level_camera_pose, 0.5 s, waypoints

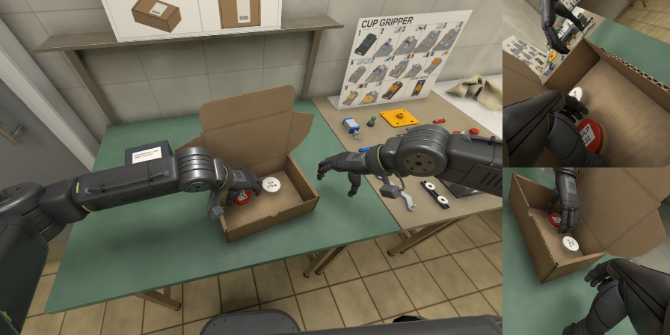R 212 434 300, 0 100 -1, -76 1 65, 69, tips 13 -1 104, 18 80 105, 3 80 105, -11 80 102, -24 80 90. L -22 482 291, -5 99 9, -90 -1 -45, 68, tips 13 1 105, 18 -80 106, 3 -80 105, -11 -80 102, -24 -80 89. Base. Camera 1356, 0 77 63, 100 0 0
R553608325500600499424501565069t500500500i500500500m500500500r500500500l500500500 L495620323495599509410499455068t500500500i500500500m500500500r500500500l500500500 B500500500

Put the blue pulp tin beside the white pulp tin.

Ri500501500m500499500 L489590319495599509410499456069i500501500m500501501r500501500l501500501
